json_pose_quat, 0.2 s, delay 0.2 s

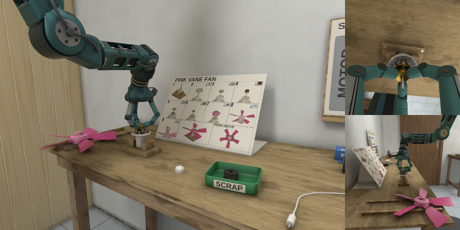R 311 347 871, 0 -1 -100, 42 -91 1, 20, tips 0 -18 134, 16 9 136, -16 9 136. Base. Camera 362 -414 1035, 8 98 -16, 100 -9 -3
{"arm": {"position": [0.311, 0.347, 0.871], "rotation": [0.007, 0.977, 0.214, -0.002], "gripper": 0.020, "thumb": [0.000, -0.018, 0.134], "index": [0.016, 0.009, 0.136], "middle": [-0.016, 0.009, 0.136]}, "base": [0.000, 0.000, 0.000]}

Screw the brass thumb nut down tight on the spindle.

{"arm": {"position": [0.312, 0.347, 0.871], "rotation": [0.000, 0.992, -0.124, 0.001], "gripper": 0.022, "thumb": [0.000, -0.020, 0.134], "index": [0.017, 0.009, 0.136], "middle": [-0.018, 0.010, 0.136]}}
